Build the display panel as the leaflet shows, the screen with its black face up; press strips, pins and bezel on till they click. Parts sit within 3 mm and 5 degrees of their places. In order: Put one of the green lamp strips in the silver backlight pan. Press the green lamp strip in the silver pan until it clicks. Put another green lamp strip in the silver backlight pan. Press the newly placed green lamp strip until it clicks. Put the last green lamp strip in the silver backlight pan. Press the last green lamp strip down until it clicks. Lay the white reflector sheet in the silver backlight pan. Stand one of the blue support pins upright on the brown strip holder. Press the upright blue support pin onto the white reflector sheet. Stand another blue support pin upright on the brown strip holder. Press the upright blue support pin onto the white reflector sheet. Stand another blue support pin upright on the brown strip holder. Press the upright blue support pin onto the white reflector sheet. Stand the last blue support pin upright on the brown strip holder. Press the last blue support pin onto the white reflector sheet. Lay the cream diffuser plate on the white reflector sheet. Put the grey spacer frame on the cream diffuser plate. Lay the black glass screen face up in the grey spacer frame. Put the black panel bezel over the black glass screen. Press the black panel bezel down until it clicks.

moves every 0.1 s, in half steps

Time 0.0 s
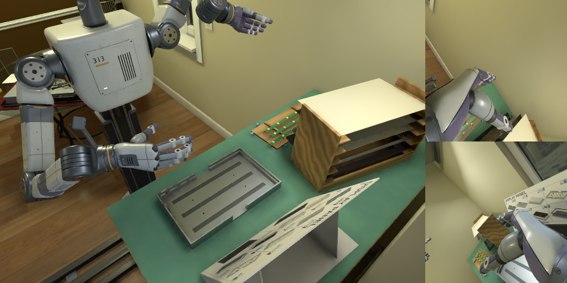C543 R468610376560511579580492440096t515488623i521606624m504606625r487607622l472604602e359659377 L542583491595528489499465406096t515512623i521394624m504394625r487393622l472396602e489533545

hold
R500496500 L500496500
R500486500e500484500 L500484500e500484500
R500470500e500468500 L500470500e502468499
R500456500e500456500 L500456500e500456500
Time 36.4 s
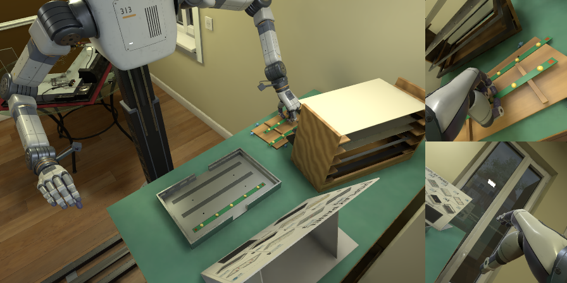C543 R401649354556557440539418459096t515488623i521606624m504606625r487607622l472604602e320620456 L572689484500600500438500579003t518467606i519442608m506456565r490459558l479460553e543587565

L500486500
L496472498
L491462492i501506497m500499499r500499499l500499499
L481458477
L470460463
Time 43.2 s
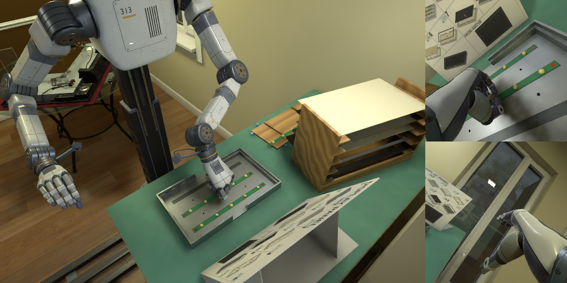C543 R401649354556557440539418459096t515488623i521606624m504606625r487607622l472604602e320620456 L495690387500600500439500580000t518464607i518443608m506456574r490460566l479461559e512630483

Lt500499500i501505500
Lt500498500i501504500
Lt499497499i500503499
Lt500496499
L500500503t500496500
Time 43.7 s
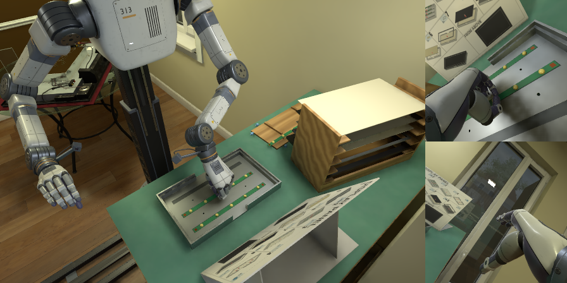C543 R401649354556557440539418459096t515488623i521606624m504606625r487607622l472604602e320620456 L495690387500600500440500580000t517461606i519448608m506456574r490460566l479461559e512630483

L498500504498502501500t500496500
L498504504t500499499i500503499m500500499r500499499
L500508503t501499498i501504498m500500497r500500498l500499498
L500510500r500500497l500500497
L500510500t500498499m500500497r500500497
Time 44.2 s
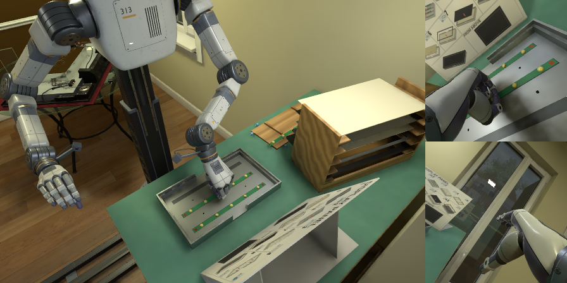C543 R401649354556557440539418459096t515488623i521606624m504606625r487607622l472604602e320620456 L495691388500600500440500580000t518461606i519449608m506456572r490460564l479461558e512630484

L497508503m500500497r500500497l500500498
L497506505r500499498l500499498
L500506503t500496498i500503498
L503508497t501492496i501507496m500500499r499499499
L503512497t502489494i502510494m500500497r499499498l500499498
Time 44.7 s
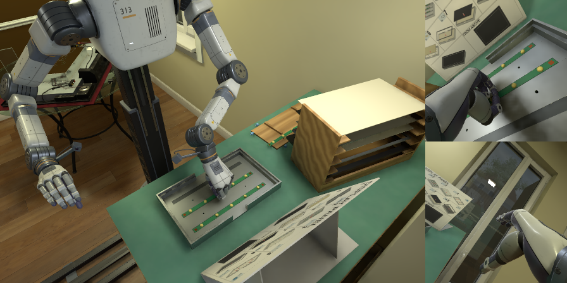C543 R401649354556557440539418459096t515488623i521606624m504606625r487607622l472604602e320620456 L495692388500600499440500580000t517460606i520450607m506456569r490459561l478460555e512631484

L501516502r500500497
L498520501m500500497r500499497l501499498
L500524503m500500497r500499497l500499498
L500528503
L500528503m500499498r500499498
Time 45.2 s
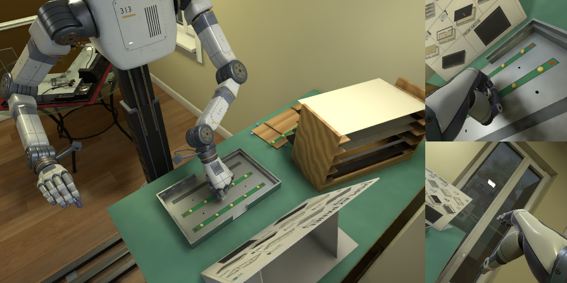C543 R401649354556557440539418459096t515488623i521606624m504606625r487607622l472604602e320620456 L495692387500600498440502580000t517460605i520450606m507456564r490458557l478458552e512631484

L500528503l500500499
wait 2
L500516503t501491496i501507497m500500501r500500501l500500501
L500504503t501498499i500498500m500501505r500502503
L498482501t500507501i498489501m500501509r500502505l501501504
L500458503t500511503i497485502m500500507r500502508l501502505
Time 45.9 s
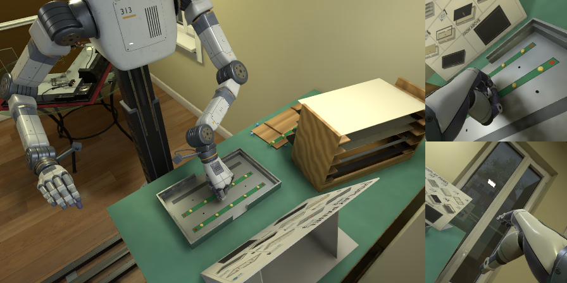C543 R401650354556557440539418458096t515488623i521606624m504606625r487607622l472604602e320620456 L495691388499600499440500580000t518461605i520447606m507456568r490459559l478459553e512631485

L510440515499500498500m500500506e529486510
L522440534496500495500t500505500m500500502r500500504e541486529
L539454558492498493500i500499500m500500502r500500502l500500502e551492557
L551472577491498492500
L560484588490500490500l500500502
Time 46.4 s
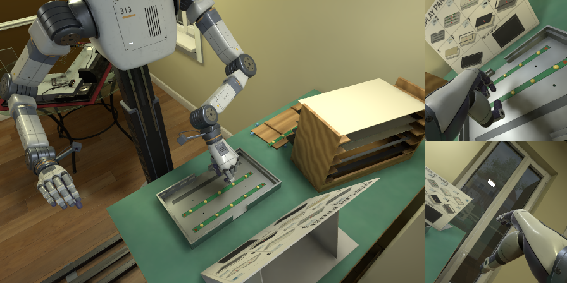C543 R401649354556557440539418459096t515488623i521606624m504606625r487607622l472604602e320620456 L502679398504600495440507579010t518471606i518435608m507456574r490460566l478460558e523629495

L561486592488500492500
L560484590487498490500e548482605
L560484590487498490500l501501501
L557486587490500490500
L559486589490500490500
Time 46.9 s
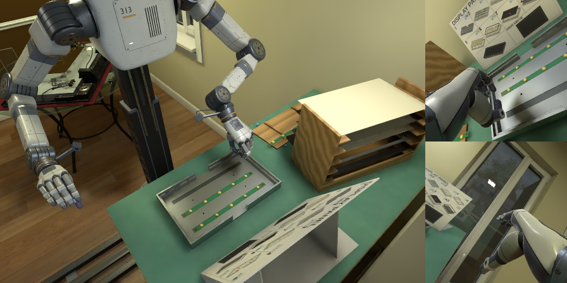C543 R401649354556557440539418459096t515488623i521606624m504606625r487607622l472604602e320620456 L518675420513598484440521578010t518471606i518435608m507456574r490460566l479461560e534624522

L559484589487498490500e530454604
L560484590487498490500
L560486590488500492500
L561488589488500492500
L566490585491498492500
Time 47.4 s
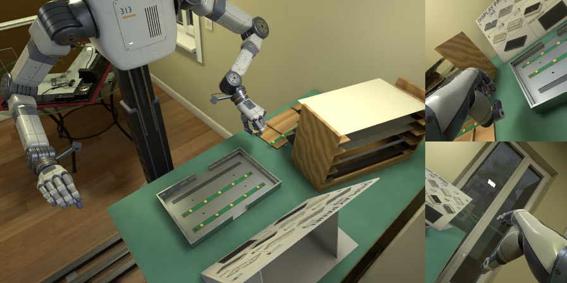C543 R401649354556557440539418459096t515488623i521606624m504606625r487607622l472604602e320620456 L534671443521594473442534574010t518471606i518435608m507456574r490460566l479461560e540611549

L570496580
L576504569504498502500e516424552
L584516560511500507500e516430533
L592528547520500512500e517446515
L595538539527498517500e516464497
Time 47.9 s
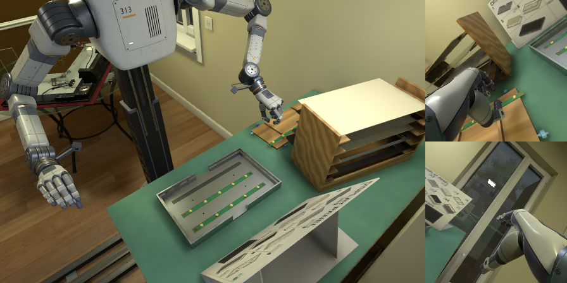C543 R401649354556557440539418459096t515488623i521606624m504606625r487607622l472604602e320620456 L554673460519596479441528575010t518471606i518435608m507456574r490460566l479461560e543594561

L598540532531498519500
L595540529529498520500
L576532521524500517500
L554522516517500512500
L528512509511500507500
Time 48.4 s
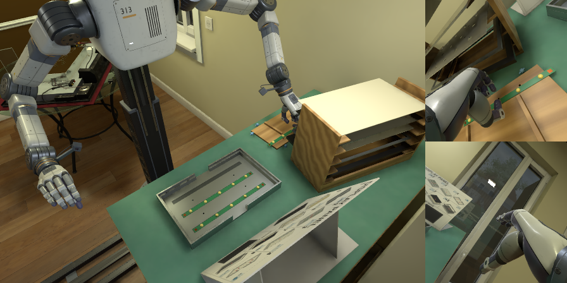C543 R401649354556557440539418459096t515488623i521606624m504606625r487607622l472604602e320620456 L574682467504600500438502578010t518471606i518435608m507456574r490460566l479461560e547590556

hold
hold
hold
L499506498
L499514498498500501500
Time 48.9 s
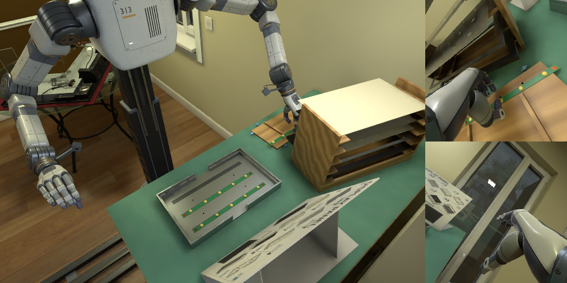C543 R401649354556557440539418459096t515488623i521606624m504606625r487607622l472604602e320620456 L575683468503600502438500578010t518471606i518435608m507456574r490460566l479461560e548590555

L497526497498500504500
L496532498498500504500
L496530498
L499524498
L499516498
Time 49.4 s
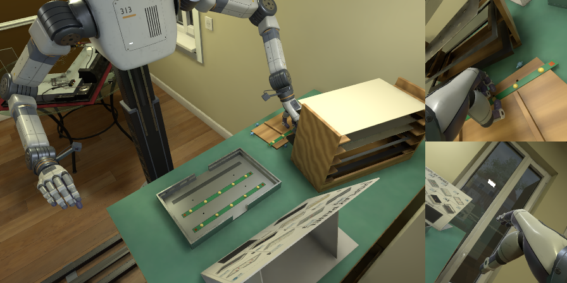C543 R401649354556557440539418459096t515488623i521606624m504606625r487607622l472604602e320620456 L574690467501600501438499578010t518471606i518435608m507456574r490460566l479461560e547594553

L499510498498500501500
hold
L501502502
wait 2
L500500500
Lt500495500i501505500
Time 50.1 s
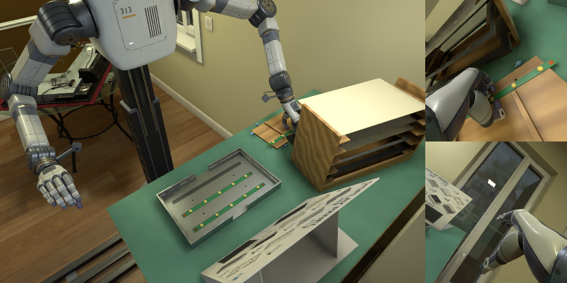C543 R401649354556557440539418459096t515488623i521606624m504606625r487607622l472604602e320620456 L574691467500600501438500578010t518470606i518436608m507456574r490460566l479461560e547595553

hold
Li501505500
Li500505500
Lt500499500i500505500
Lt500499500i500505500
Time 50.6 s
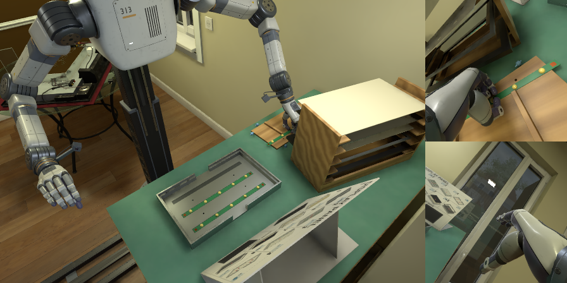C543 R401649354556557440539418459096t515488623i521606624m504606625r487607622l472604602e320620456 L574691467500600501438500578000t518465606i519444608m507456574r490460566l479461560e547595553

Lt500497500i501505499
Lt500497500i500501499
Lt500497500
Lt500497500
Lt500496500
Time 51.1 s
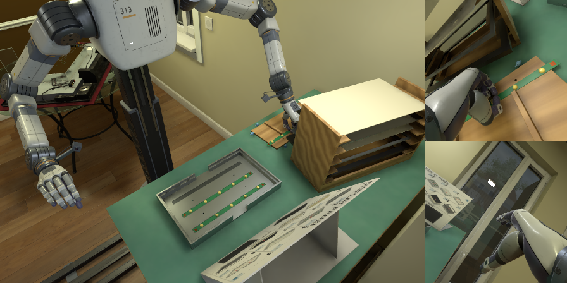C543 R401649354556557440539418459096t515488623i521606624m504606625r487607622l472604602e320620456 L574691467500600501438500578000t518461606i519446607m507456574r490460566l479461560e547595553

Lt500496500
Lt500499500
Lt500499499i500503499r500500499l500500499
Lt501497498i501505498m500500497r500500497l500500497
hold
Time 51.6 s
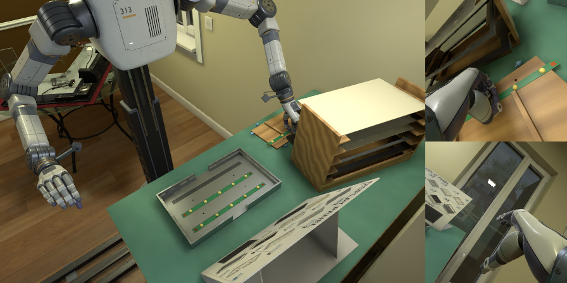C543 R401649354556557440539418459096t515488623i521606624m504606625r487607622l472604602e320620456 L574691467500600501438500578000t518459606i519447607m507456572r490460564l479461558e547595553

Lm500500497r500500497l501500497
Lt500497498m500500497r500500497l501499498
Lm500500497r500500497l501499498
Ll500500498
Lt500500499i500499499m499500500r499500500l501500500
L500498500t500507501i499493501m500500502r500500503l500500502
